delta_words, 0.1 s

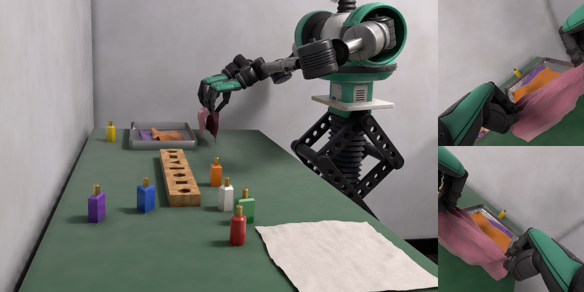R -42 244 1658, -25 96 -12, -92 -28 -28, 0, tips 15 33 124, 21 48 125, 3 47 125, -13 47 122, -28 49 109. L -12 240 1471, -30 95 1, 95 30 8, 0, tips 16 -34 124, 21 -47 124, 4 -44 122, -13 -47 122, -28 -49 109. Base. Camera 370, 1 24 97, 100 -5 0

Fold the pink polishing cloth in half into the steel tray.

R left 14 down 10 near 3 tipleft 1t505537482i497479489m502490494r500500500l500500500 L left 14 down 9 near 3 tipleft 1t504462480i497520489m500503498r500500500l500500500 B500500500
